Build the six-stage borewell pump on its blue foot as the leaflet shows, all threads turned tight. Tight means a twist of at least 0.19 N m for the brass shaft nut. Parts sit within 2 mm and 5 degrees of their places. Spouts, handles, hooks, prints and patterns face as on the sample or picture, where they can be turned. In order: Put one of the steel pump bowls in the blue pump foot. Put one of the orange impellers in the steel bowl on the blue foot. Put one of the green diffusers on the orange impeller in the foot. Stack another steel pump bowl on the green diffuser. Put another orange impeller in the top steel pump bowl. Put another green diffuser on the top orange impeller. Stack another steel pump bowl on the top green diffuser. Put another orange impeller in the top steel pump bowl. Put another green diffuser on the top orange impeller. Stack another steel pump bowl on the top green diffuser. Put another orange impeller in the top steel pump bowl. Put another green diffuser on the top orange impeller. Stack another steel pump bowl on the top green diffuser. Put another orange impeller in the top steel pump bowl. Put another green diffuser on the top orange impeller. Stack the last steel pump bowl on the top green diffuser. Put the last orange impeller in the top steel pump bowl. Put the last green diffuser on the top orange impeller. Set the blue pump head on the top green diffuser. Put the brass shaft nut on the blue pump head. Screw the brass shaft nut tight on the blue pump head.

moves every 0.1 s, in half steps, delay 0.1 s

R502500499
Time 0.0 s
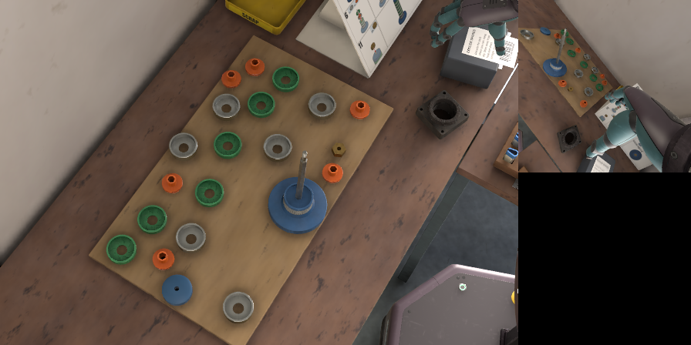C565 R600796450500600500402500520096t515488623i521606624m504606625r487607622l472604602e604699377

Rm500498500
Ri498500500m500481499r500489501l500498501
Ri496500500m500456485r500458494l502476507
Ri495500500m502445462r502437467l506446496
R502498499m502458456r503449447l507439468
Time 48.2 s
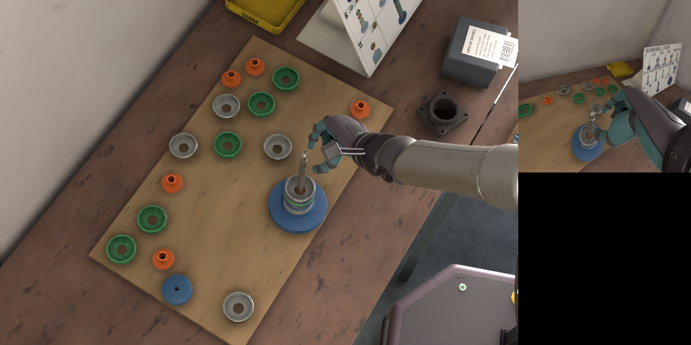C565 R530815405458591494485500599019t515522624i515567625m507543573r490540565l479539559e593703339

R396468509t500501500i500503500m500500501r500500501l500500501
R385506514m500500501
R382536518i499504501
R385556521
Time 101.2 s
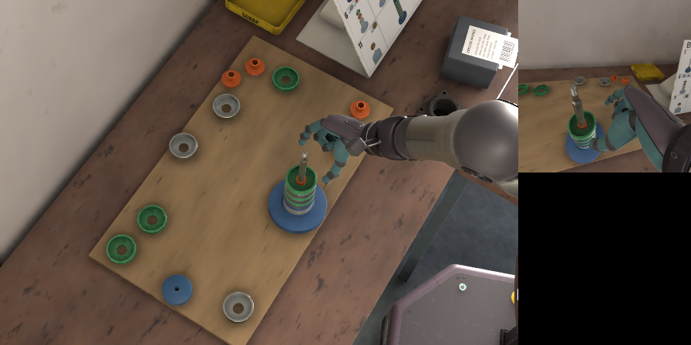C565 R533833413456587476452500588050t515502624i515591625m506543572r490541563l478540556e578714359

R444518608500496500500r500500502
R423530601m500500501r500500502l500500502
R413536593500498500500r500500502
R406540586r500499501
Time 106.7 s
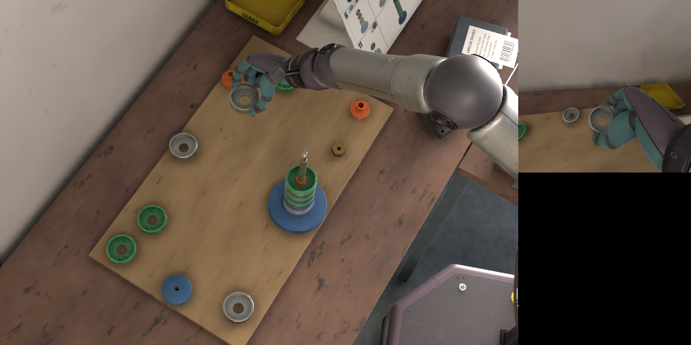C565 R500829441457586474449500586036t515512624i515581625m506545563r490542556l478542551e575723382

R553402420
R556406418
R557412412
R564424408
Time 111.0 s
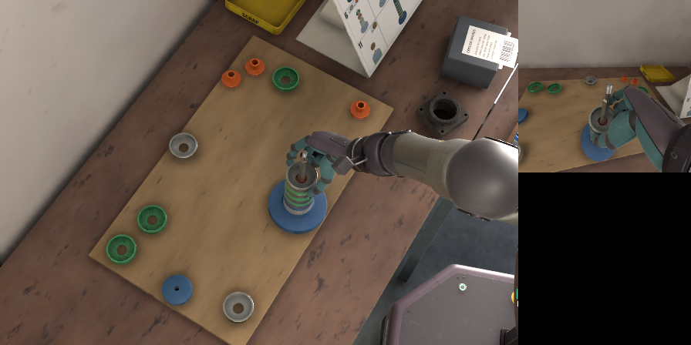C565 R526834402457587474448500586040t515509624i515584625m506545563r490542556l478542551e575717348

R548480529t500495500m500500506r500499506l500499504
R556478535i500501500m500500506r500499504l501498504
R545482528m500499505l501499506
Rm500499504r500500502
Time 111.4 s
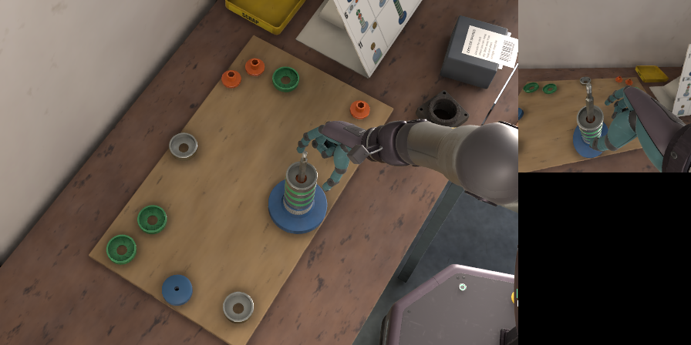C565 R533831406457586474448500586051t515502624i515591625m506544570r490540562l478540555e578713351

Rm500500503r500500502l500500503
Rr500500502
Rr500500502
Rr500500502
R503500508500502500500t500511500i500488500r500500502
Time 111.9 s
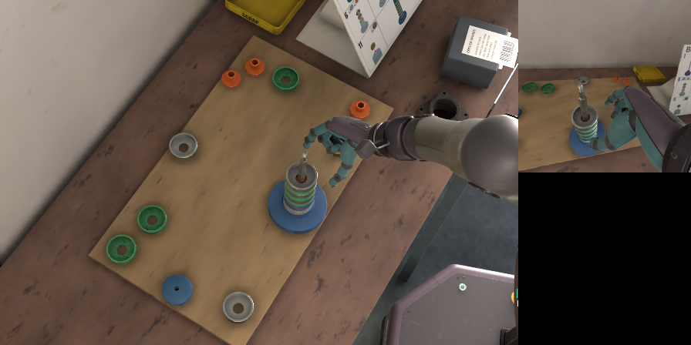C565 R535830407457586474448500586050t515502624i515591625m506544574r490540564l479539559e579712353

R504502521500504500500e492508505
R502506547500510500500t500511500i500489500e483516518
R501514578500518500500t500510500i500488500e474526534
R494520604500524500500t500509500i500495500e469536547
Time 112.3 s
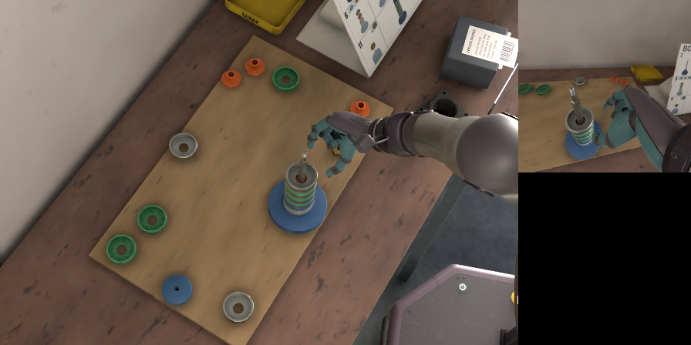C565 R535831412456587476451500587033t515513625i515579626m506544574r490540566l479539559e578713354

R487528619500528500500t500508500i500494500e464546555
R473530623500530500500t500501499i500495499e464550557
R462532621500532500500t501504499i501489498m500500498r500500498l500500498e464554555
R454534619500532500500t500501500i500498500m499500500r499500500l501500500
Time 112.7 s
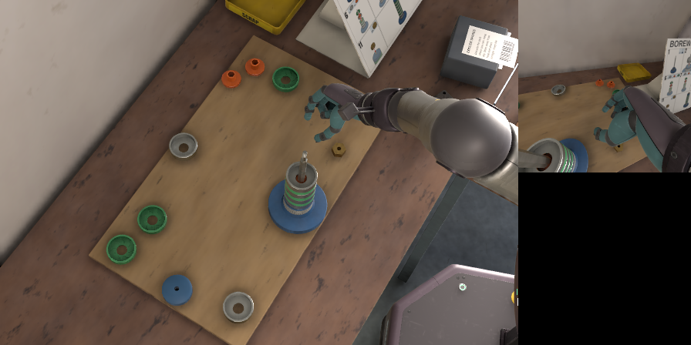C565 R532835432453587482466501594021t515521624i515570625m506544574r490540566l479539559e573720363

R448534618500532500500t500506499i500497499m500500499r500500499l501500500
R443534617503532501500t500499500i500503500m500500501r500500501l500500501
R442534615503532501500t500500501i500503500l500500501
R439536612503532501500i499504501
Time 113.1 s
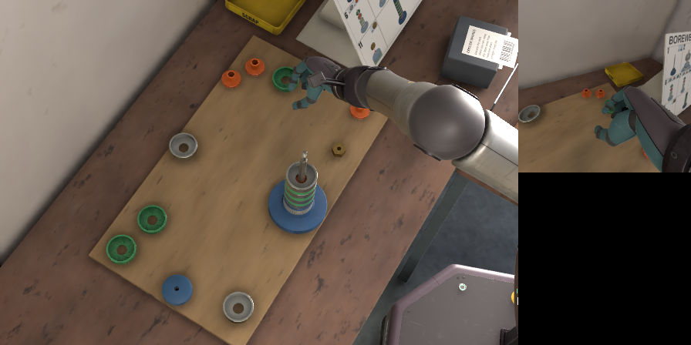C565 R523842452451587491483501599017t515524624i516567624m506544574r490540565l479539559e568729374

R439538612500532500500
R438540610500530500500
R440544609500530500500
R448550596501528502500t500500499
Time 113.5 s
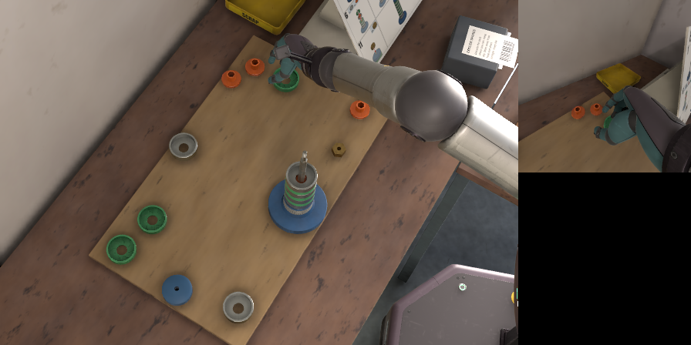C565 R512848471450587500501501600019t515523625i515571625m506544574r490540566l479539560e566740386

R459556575501522502500
R473556549501514502500
R486546526502508499500
R494532509
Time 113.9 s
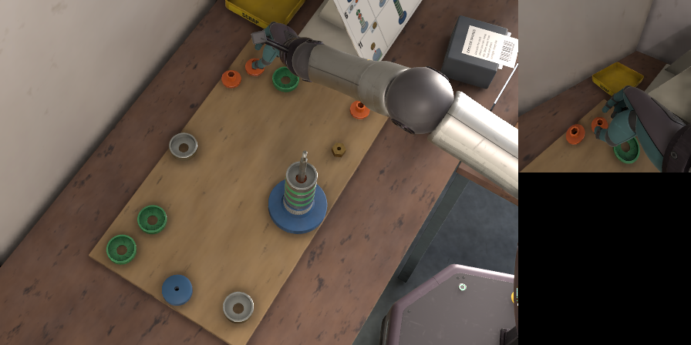C565 R505858484450587506513501599019t515523624i515571625m506544574r490540566l479539560e566755397

hold
R500504500
hold
hold
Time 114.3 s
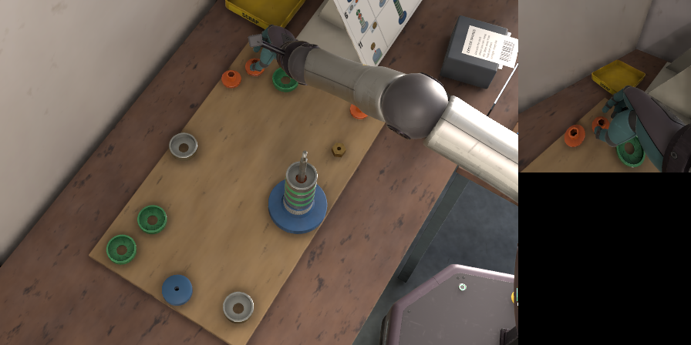C565 R505861485451587507514500599019t515523624i515571625m506544574r490540566l479539560e565760397

hold
hold
hold
R501498497
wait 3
R501508497500506500500t500504500i500495500
R501516497500510500500
R499522496500510500500i500495500
R501520497t500503500i500495500
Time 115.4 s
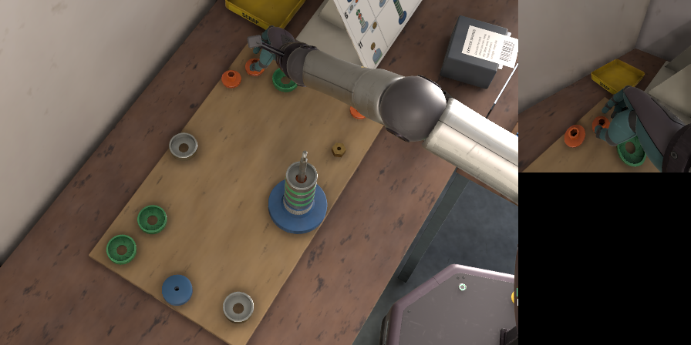C565 R505862485451587508516500599015t515526624i515568625m506544574r490540566l479539560e565761396

R501516497t500503500i500495500
R502508499i501495500
Rt500503500i501495500
Rt500503500i501495500
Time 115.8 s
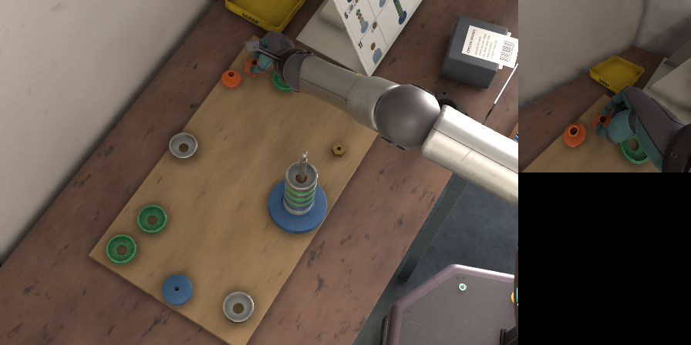C565 R504865485451587509519500598009t515529624i515562626m506544574r490540566l479539560e563765395

Rt500503500i500495500
Rt500502500i500497499
Rt501506498i501493497m500500498r500500498l500500498
Rt501511497i502490496m500500497r500500497
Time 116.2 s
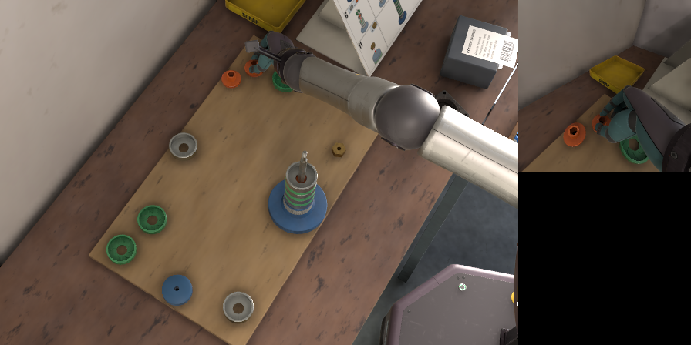C565 R504865485451587509519500598007t515530625i516559626m506544574r490540566l479539560e563765395

Rl501500497
Rt500512497i501490497m500500497r500500497l501501497
Rm500500497r500500497
Rt501511497m500500497l501500498
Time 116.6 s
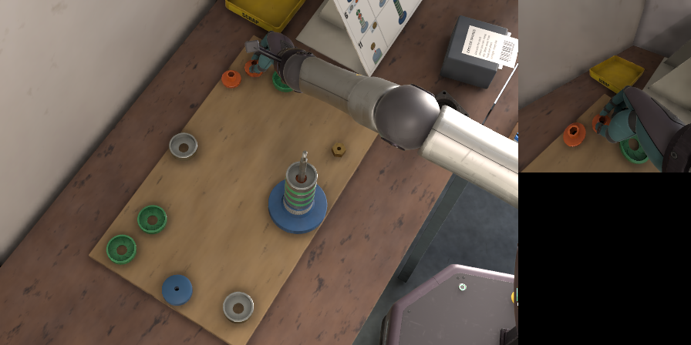C565 R504865485451587509519500598005t515531624i516558625m506544571r490540563l479539556e563765395

R503490498i502489496m500500497r500500497l500500498
R502476496
R504446488501498502500m500500497r500501497l500500498
R507414474501496502500
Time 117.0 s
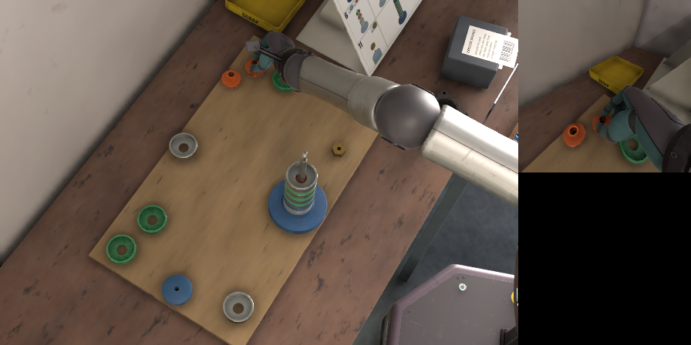C565 R505864484451587509519500598005t515531624i516558625m506544567r490540559l479540554e564764395

R514394452500492500500m500500497r500501498l500501498
R520390429500488500500
R526396409500486500500
R530402396500484500500m500501498r499501499l500501499
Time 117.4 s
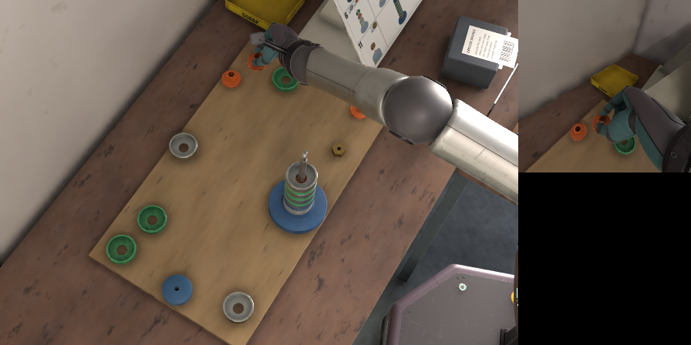C565 R506849478450586508515500599005t515531624i516558625m506544564r490541557l478541552e564748389

R532408388499482498500
R533412387499480498500
R532416385499480498500r500502499
R532416385500480500500e550410417
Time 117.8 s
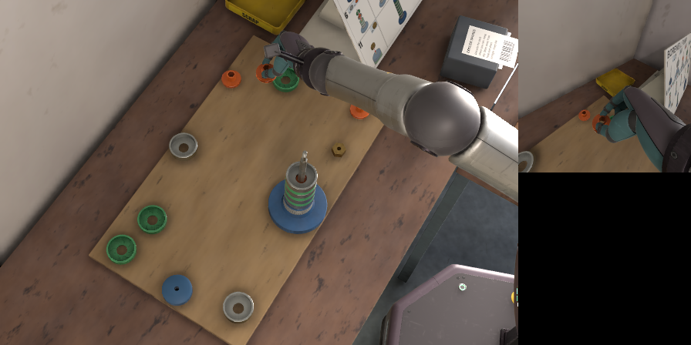C565 R511833460450587503506500600006t515531624i516558625m507545563r490542556l478542551e568729374

R533418383498482501500e558414417
R533418383498482501500
R533418383498482501500
R534420384499480498500
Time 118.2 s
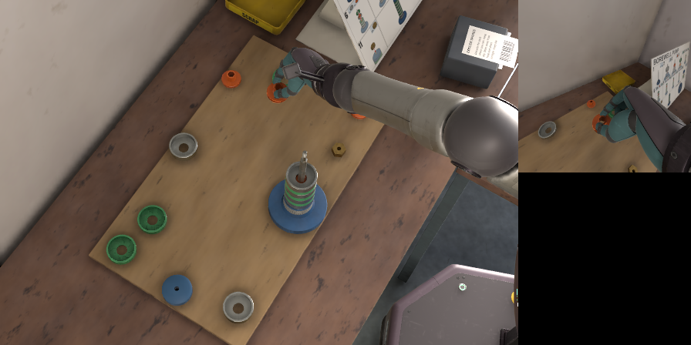C565 R516819440450586498495500600006t515531624i516558625m507545562r490543556l478542551e577714360

R534422384499480498500
R534422384500480500500
R532434385500482500500
R531452394500486500500
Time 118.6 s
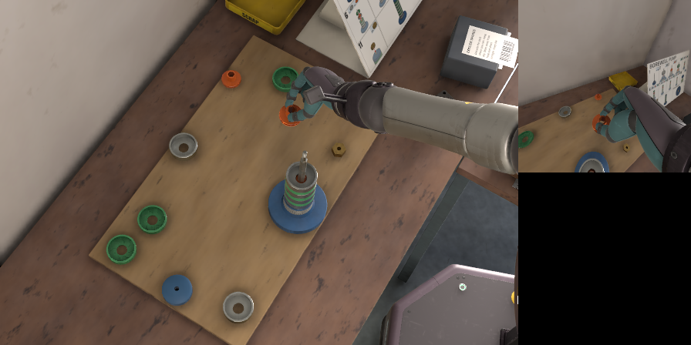C565 R521806420451587492484500599006t515531624i516558625m507545562r490543556l478542551e594701349

R525474411499490498500
R519492437
R512500463
R508502483
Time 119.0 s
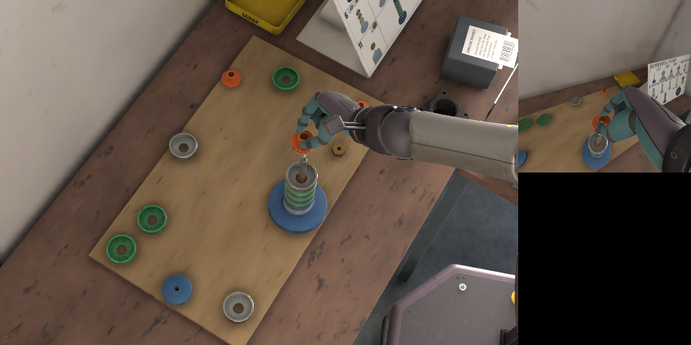C565 R526800404452587489477500597006t515531624i516558625m507545562r490543556l478542551e605696340

hold
hold
hold
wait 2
R502498503
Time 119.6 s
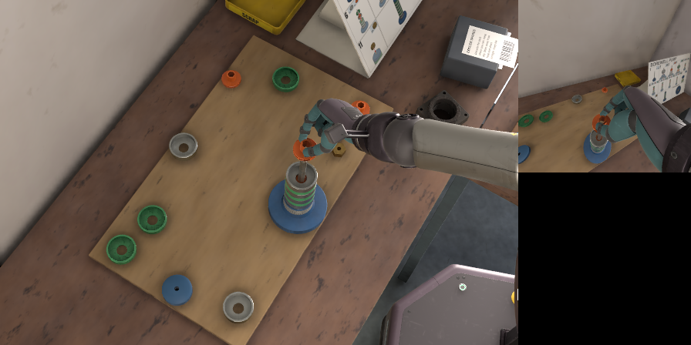C565 R526800402452587489477500597006t515531624i516558625m507545562r490543556l478542551e606696338

hold
hold
hold
R503508501501498502500
R503518501
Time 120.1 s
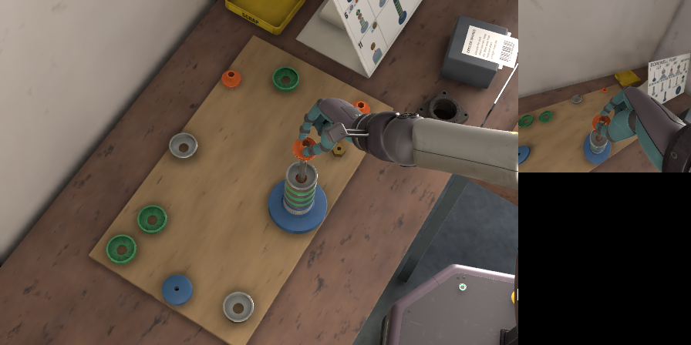C565 R526800402452587489477500597006t515531624i516558625m507545562r490543556l478542551e606696338

R503528501
R504530502
R504532502
R504530502
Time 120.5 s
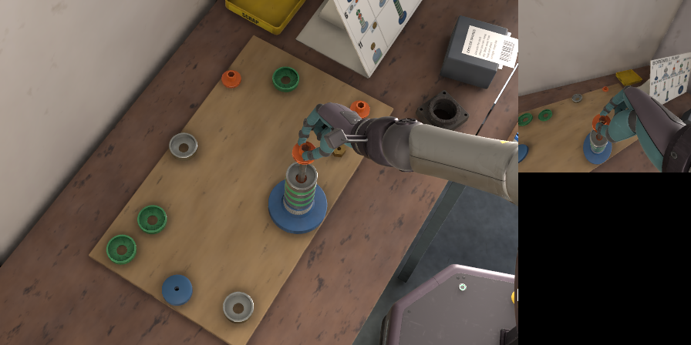C565 R526805402451587489476499597006t515531624i516558625m507545562r490543556l478542551e602698335

R503528501e470522487
R503522501e475518488
R503518501e479516490
R503516501e480514492
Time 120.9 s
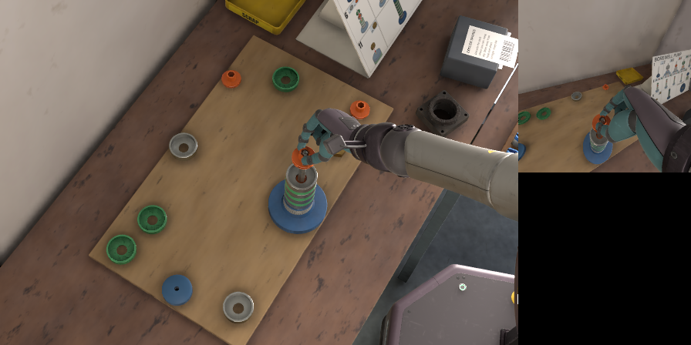C565 R526809402451587489476499597006t515531624i516558625m507545562r490543556l478542551e596702333

R503512501e487510494
Re492506498
Re497502499
Re500502500
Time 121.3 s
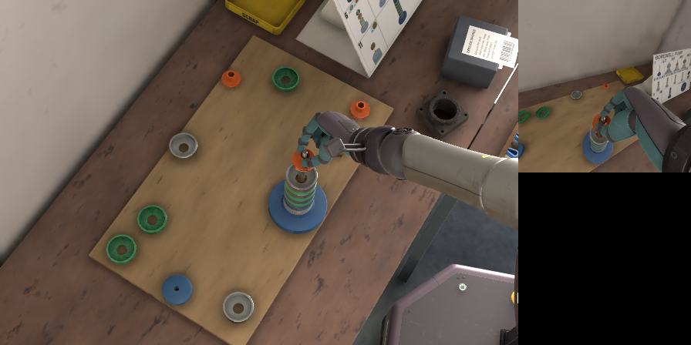C565 R526811402451587489476499597006t515531624i516558625m507545562r490543556l478542551e594704332

Re500502500
Re500500500
Re500500500
Re498500501
R503506501
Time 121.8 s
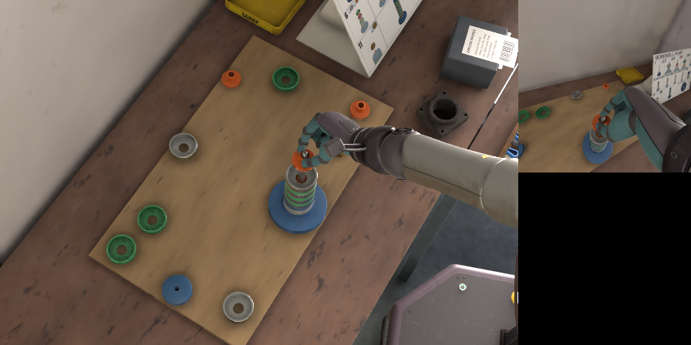C565 R526811402451587489476499597006t515531624i516558625m507545562r490543556l478542551e594704332

R503520501
R504540502t502511497i501490497
R502560503
R502570503
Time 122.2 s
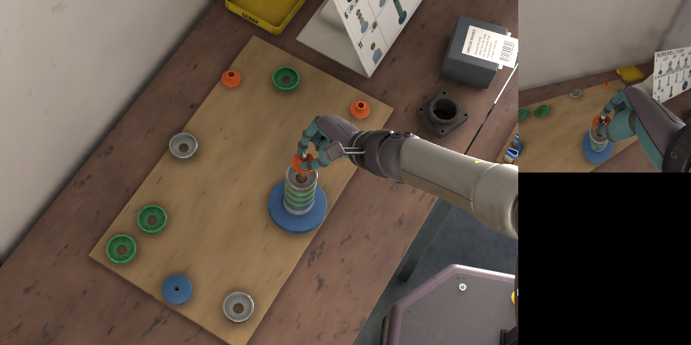C565 R526815402451587489476499597006t515531624i516558625m507545562r490543556l478542551e591706331

R503570501
R503556501
R503540501e466542489
R504526502e477528494
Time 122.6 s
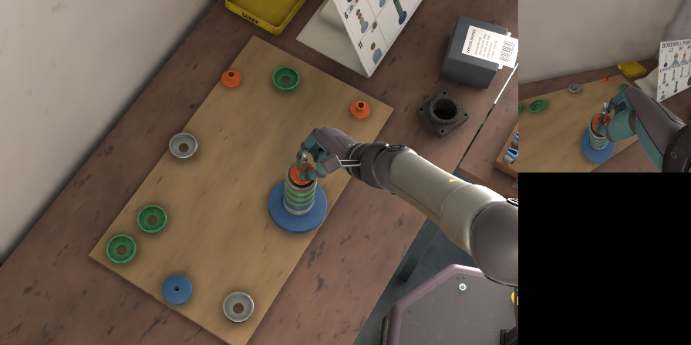C565 R526826402451587489476499597006t516531624i516559626m507545562r490543556l478542551e580716328

R504518502e485520495
Re491514497
R501508502
hold
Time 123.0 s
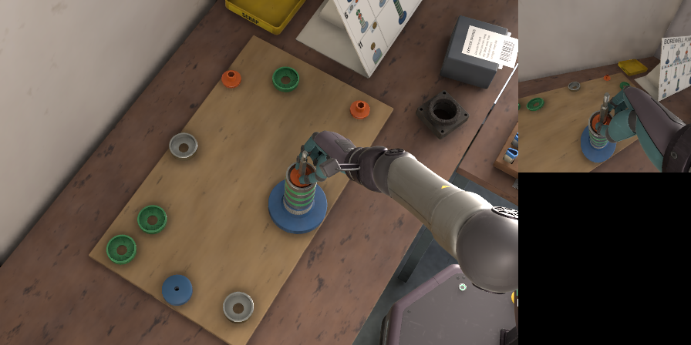C565 R526830402451587489476499597006t516531624i516559626m507545562r490543556l478542551e577720326

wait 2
R503500501t501508498i501492498
R503502501t500503499i500497499
R503500501t500499500i500501500
R503496501t500497500i500503500
R503490501t500495500i499505500
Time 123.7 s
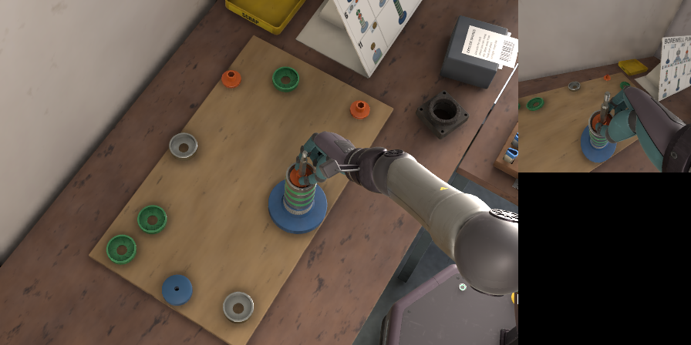C565 R526830402451587489476499597008t516530624i516560626m507545562r490543556l478542551e577721326

R504482502t500483500i500519499m500499505r500498504l500499504
R516478506t500473500i500528499m500499504l500499503
R528472510t500478500i500525500m500499508r500498507l501498506
R533454514497498499500m500499507r500500504l500500503e539450522
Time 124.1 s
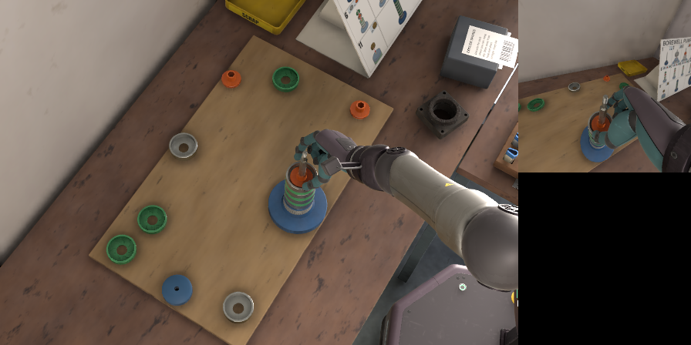C565 R527827402452587489476499597038t515510625i515582625m507544566r490541559l478541554e579719327

R526432514497496499500m500500506r500500502l500500503e561430534
R495414511499494498500m500500504r500500502l500500502e580416548
R457406504500492500500r500500502
R416420496500490500500
